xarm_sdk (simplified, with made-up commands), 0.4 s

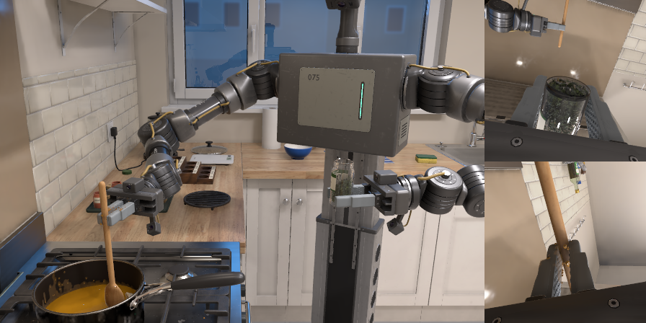R 778 -213 1170, 98 21 -4, -21 98 0, 11. L 531 156 1209, 60 -80 -4, 80 60 0, 42. Base. Camera 1323 410 1496, -83 -49 -26, -51 86 1
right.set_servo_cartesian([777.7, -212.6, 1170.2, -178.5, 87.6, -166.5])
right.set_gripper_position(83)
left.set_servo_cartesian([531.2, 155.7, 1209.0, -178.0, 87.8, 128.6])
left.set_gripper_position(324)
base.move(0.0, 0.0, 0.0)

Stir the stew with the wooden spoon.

right.set_servo_cartesian([809.5, -275.2, 1170.9, -177.4, 87.7, -165.3])
right.set_gripper_position(0)
left.set_servo_cartesian([531.2, 155.4, 1209.2, -178.0, 87.8, 128.7])
left.set_gripper_position(255)
